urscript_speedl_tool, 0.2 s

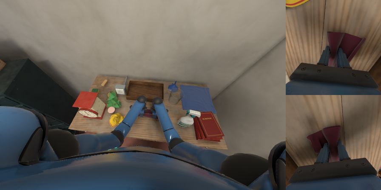R 109 852 339, -1 100 -9, -11 -9 -99, 30. L -11 853 353, -1 100 -9, 12 9 99, 27. Base. Camera 870, 0 83 56, 100 0 0

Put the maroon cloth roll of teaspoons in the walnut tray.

speedl(in_tool([0.000, 0.000, 0.000, 0.00, 0.00, 0.00]), a=5) # right
rq_move(182) # right
speedl(in_tool([0.000, 0.000, 0.000, 0.00, 0.00, 0.00]), a=5) # left
rq_move(189) # left
set_base([0.000, 0.000, 0.00])
